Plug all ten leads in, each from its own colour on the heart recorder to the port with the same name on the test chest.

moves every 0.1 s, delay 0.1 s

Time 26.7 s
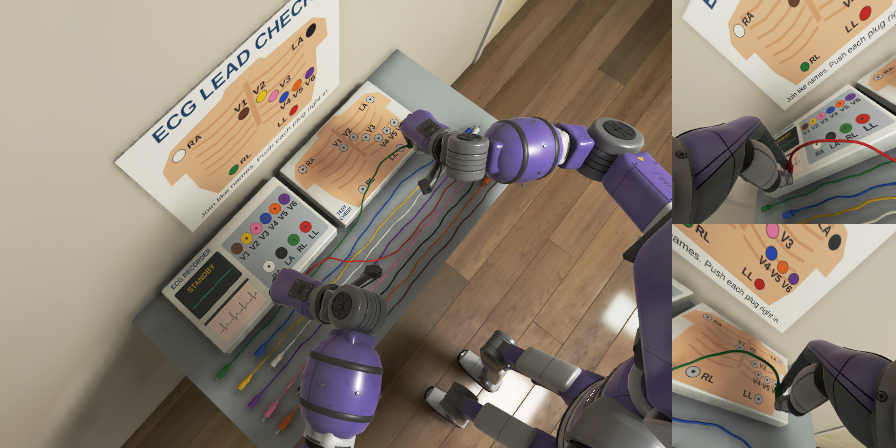C574 R537727362504598518444487582000t512536625i516558626m507544567r490542559e623698344 L475723283484599494587512452000t512463625i516442626m507455562r490457556e495682197

R483500490489501516500 L501499532516497490500t502486495
R483500490489502516500t500509497i501492497 L502500532516497490500
R482501490489502515500 L502501531517497490500
R482501490489501515500 L501501531517497490500
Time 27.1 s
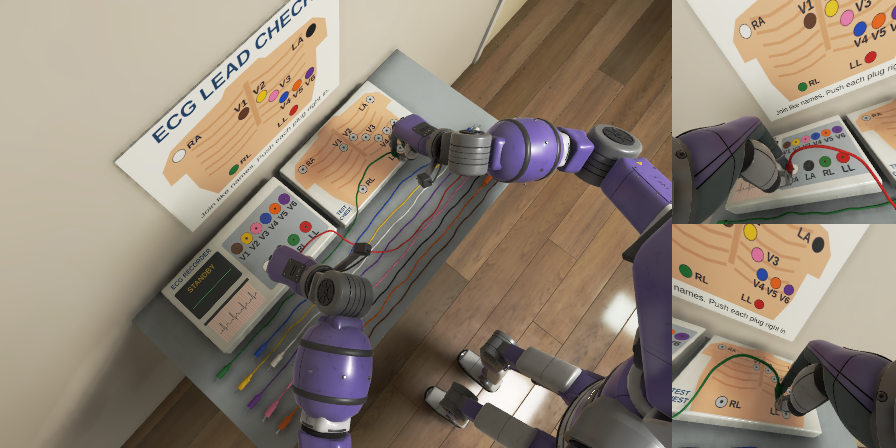C574 R528727357481598501449489585000t511536625i516557626m507544567r490542559e623701343 L477723298499598518591508459000t512463625i516443626m507455562r490457556e495684203

R482501490489501515500 L501501531516497490500
R483502490489502516500 L502501531516497490500
R483503490489502515500 L502503530516497491500
R486508492491501512500 L502508525513498493500e505511508
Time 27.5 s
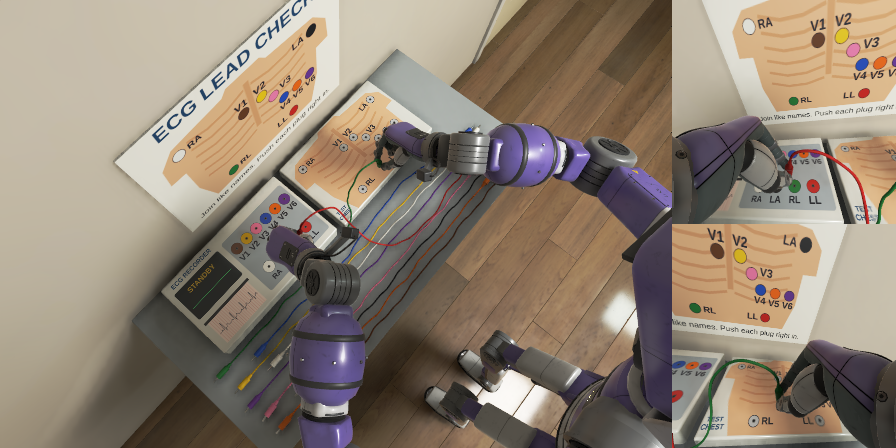C574 R520727352459590486453492588000t510536625i516557625m507544567r490542559e624707340 L478723313513590541593503464000t511463624i516443626m507455562r490457556e497690208

R489513494494501509500 L501514518510498494500
R493520495496501506500 L501520512507499496500
R495524496e503509493 L501525506
R496525497499500502500e502508494 L501525505502500499500
